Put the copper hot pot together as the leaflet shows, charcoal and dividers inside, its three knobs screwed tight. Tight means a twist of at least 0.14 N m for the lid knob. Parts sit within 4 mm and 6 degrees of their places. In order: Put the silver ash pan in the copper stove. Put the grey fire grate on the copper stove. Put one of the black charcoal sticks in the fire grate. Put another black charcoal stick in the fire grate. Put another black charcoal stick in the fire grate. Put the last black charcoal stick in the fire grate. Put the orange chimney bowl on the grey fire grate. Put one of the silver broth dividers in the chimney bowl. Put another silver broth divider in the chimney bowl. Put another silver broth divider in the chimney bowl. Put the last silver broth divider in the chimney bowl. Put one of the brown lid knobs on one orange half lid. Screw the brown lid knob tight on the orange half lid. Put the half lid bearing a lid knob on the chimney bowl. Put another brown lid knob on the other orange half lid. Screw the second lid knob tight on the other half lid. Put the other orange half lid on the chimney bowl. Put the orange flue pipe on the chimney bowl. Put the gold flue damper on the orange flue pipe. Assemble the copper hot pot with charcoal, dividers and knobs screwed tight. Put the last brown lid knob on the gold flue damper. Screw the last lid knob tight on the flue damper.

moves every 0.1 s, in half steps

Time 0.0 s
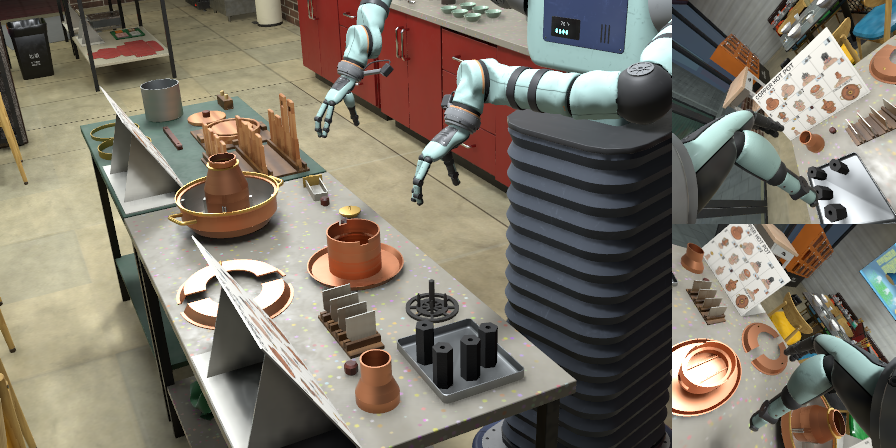C526 R490655694500600500422500438081t513490603i518589604m503590605e538560753 L532648582500600500578500562081t513510603i518411604m503411605e608599548

R504496499 L503498501
R506498498501490502500t500506501i500494501m500494500
R508500494502474503500t500511501i500489501m500488500 L504496499
R511500491502462503500t500511501i500488501m500488500
R511502488502458503500t500505500i500496500m500495500
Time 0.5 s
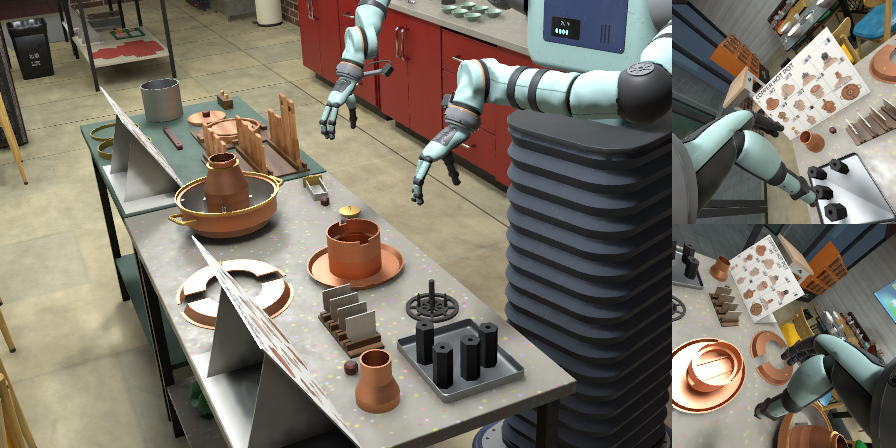C526 R491656693498600502437500423065t513500605i518577606m503578605e538561753 L533648582500600500578500562081t513510603i518411604m503411605e608599548

R511502488502458503500t500504500i500496500m500495500
R511502488502456503500t500503500i500499500m500499500
R509502489503456505500t500514500i500492500m500495500
R513502487501454504500t500501500i500501500m500499500
R513504484501450504500i500500499m500499500
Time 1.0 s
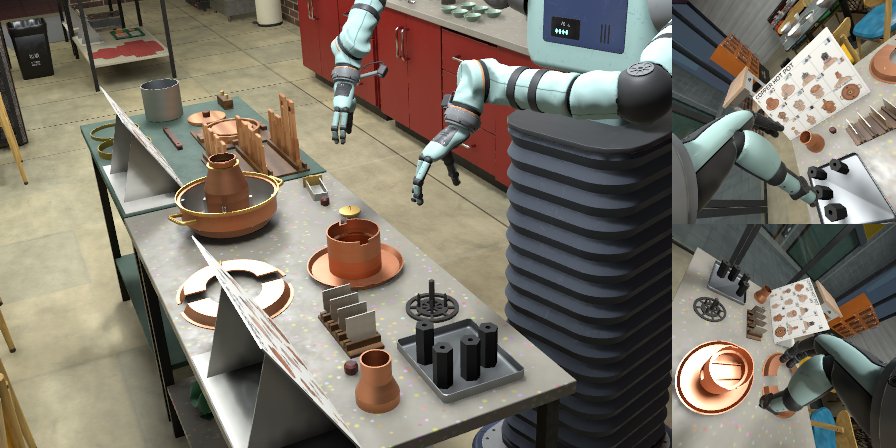C526 R493657689494600502474500403054t513508605i518574606m503575605e537566754 L533648582500600500578500562081t513510603i518411604m503411605e608599548

R513504484502444506500t500495500i500502500
R513504484500442507500
R513504484499442506500
R512506485499442506500
R512506485499442506500
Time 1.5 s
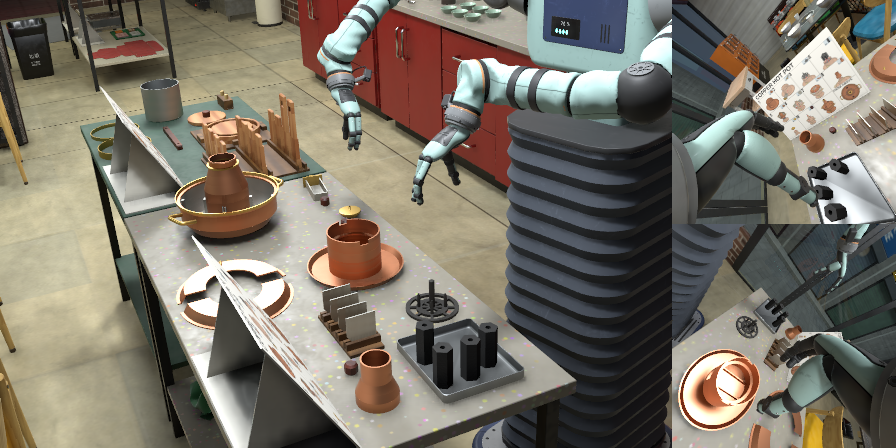C526 R496660685488599496530500405058t513504605i518575606m503575605e536582756 L533648582500600500578500562081t513510603i518411604m503411605e608599548

R513504487499444506500
R513504487499444506500
R512506485498442504500
R512506485496442505500
R513504487496444505500
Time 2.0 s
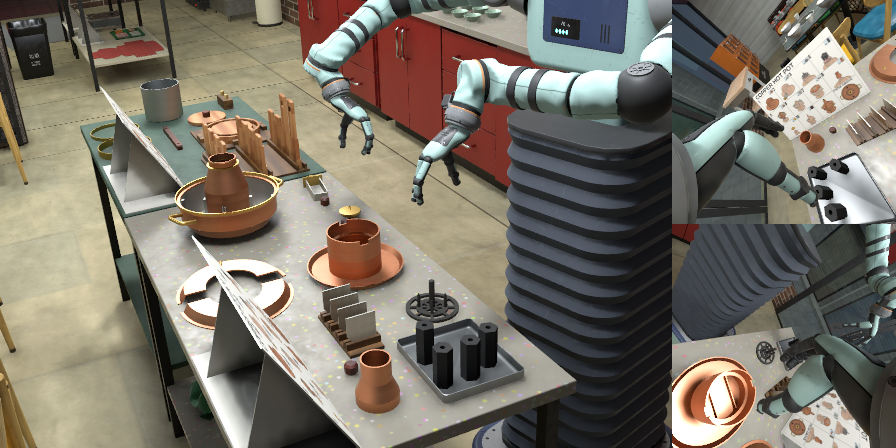C526 R498662680488598486576500435058t513504605i518575606m503575605e532595749 L533648582500600500578500562081t513510603i518411604m503411605e608599548

R513504487498444504500
R512506485497446502500
R510504486497450502500
R508502490497462502500
R506500494498476501500
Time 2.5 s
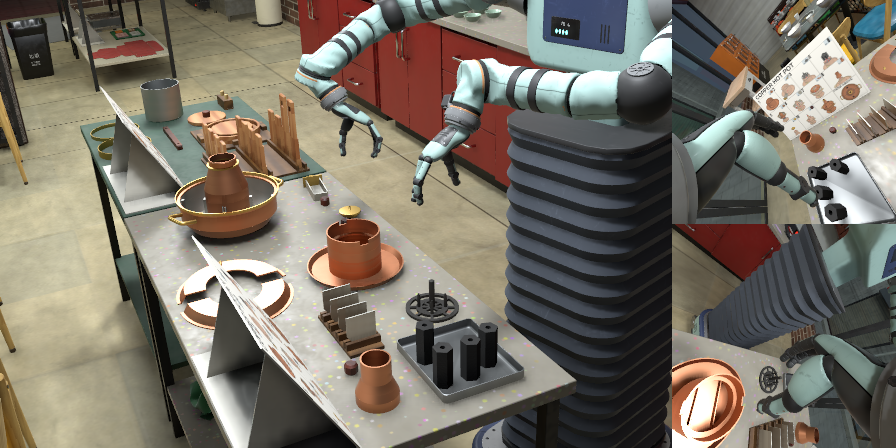C526 R500664677494597478597500475058t513504605i518575606m503575605e527601741 L532648582500600500578500562081t513510603i518411604m503411605e608599548

R506498498
hold
hold
R504496499500500500500
B500498499
